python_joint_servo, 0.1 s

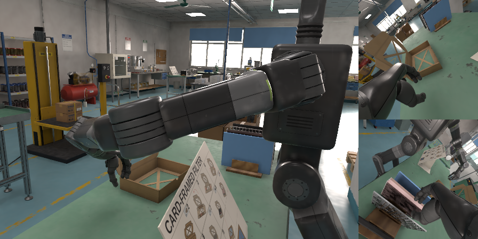R joints 85 113 -94 118 124 -83 -96, 179 -431 234, 3 -2 -100, -9 100 -3, 26, tips 15 26 125, 24 67 125, 6 67 126, -10 40 66, -22 39 60. L joints 70 44 -88 72 125 -59 -75, 485 186 116, -6 -11 -99, -6 99 -11, 35, tips 15 -22 124, 24 -72 126, 6 -72 125, -10 -40 66, -21 -39 59. Torso joints 388. Base. Camera 8 803 502, 40 -89 -23, -91 -41 4
right.servo_j([1.490, 1.980, -1.641, 2.056, 2.158, -1.442, -1.683])
right.gripper.move(0.026)
right.move_thumb(0.015, 0.026, 0.125)
right.move_index(0.024, 0.067, 0.125)
right.move_middle(0.006, 0.067, 0.126)
right.move_ring(-0.010, 0.040, 0.066)
right.move_little(-0.022, 0.039, 0.060)
left.servo_j([1.220, 0.774, -1.541, 1.263, 2.177, -1.034, -1.313])
left.gripper.move(0.035)
left.move_thumb(0.015, -0.022, 0.124)
left.move_index(0.024, -0.072, 0.126)
left.move_middle(0.006, -0.072, 0.125)
left.move_ring(-0.010, -0.040, 0.066)
left.move_little(-0.021, -0.039, 0.059)
torso.move(0.388)
base.move(0.000, 0.000, 0.000)

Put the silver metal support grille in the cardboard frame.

right.servo_j([1.464, 1.998, -1.726, 1.964, 2.167, -1.395, -1.771])
right.move_index(0.024, 0.068, 0.125)
right.move_ring(-0.010, 0.041, 0.066)
right.move_little(-0.021, 0.039, 0.060)
left.servo_j([1.220, 0.774, -1.541, 1.262, 2.177, -1.035, -1.313])
left.move_thumb(0.015, -0.021, 0.124)
